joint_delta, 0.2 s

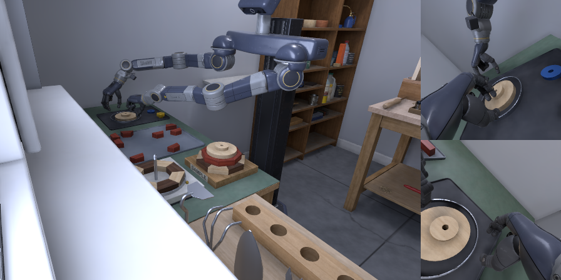R joints 70 83 -92 46 111 -55 -45, 554 -564 46, 0 0 -100, 98 20 0, 45, tips 15 17 124, 24 77 125, 7 77 125, -10 40 66, -22 39 59. L joints -36 73 -77 28 89 -19 -21, 494 -405 55, 14 -41 -90, -31 84 -44, 23, tips 15 -28 124, 24 -67 125, 7 -66 125, -10 -40 66, -22 -39 59. Torso joints 482. Base. Camera 987 905 533, -55 -72 -42, -81 59 4

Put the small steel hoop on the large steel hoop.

R500499500500500500500499t500500500i500500500m500500500r500500500l500500500 L500500502499501499497501t500500500i500500500m500500500r500500500l501500500 B500500500
